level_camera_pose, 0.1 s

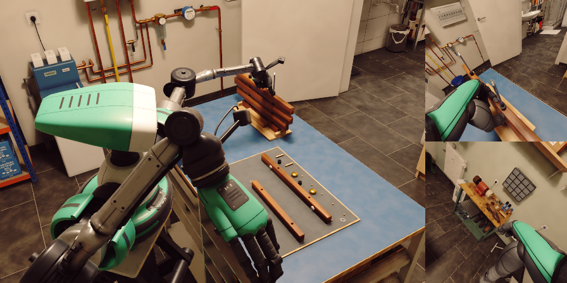R 30 502 404, 0 100 0, 70 0 -72, 96, tips 15 -12 123, 21 106 124, 4 106 125, -13 107 122, -28 104 102. L 226 874 1591, 37 93 3, 9 0 -100, 15, tips 15 -26 124, 15 -68 126, 6 -44 71, -10 -41 64, -21 -39 58. Base. Camera 1096, -3 58 81, 100 5 0
R507626351500600500570500428096t500500500i500500500m500500500r500500500l500500500 L557718648537593503509500400015t500500500i500500500m500500500r500500500l500500500 B500500500

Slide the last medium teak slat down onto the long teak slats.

L553713647537593503509500400015m500500501r500500502l500500502
